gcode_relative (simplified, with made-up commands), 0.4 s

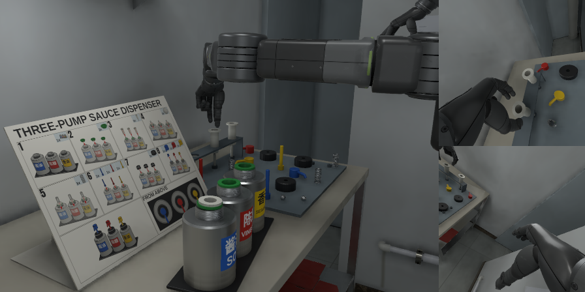R 631 -317 369, 0 0 -100, 83 56 0, 96, tips 15 -12 123, 21 106 124, 4 106 125, -13 107 122, -28 104 102. L 641 363 162, -1 0 -100, -98 17 1, 52, tips 15 -14 125, 24 -80 126, 6 -80 125, -10 -40 66, -21 -39 59. Base. Camera -482 796 421, 89 -36 -27, -37 -93 0

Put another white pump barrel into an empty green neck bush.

T1 G91 G1 X-0.6 Y0.6 Z0.5
T2 G91 G1 X0.7 Y0.3 Z-2.9 A0.0 B0.0 C0.0 S51.6
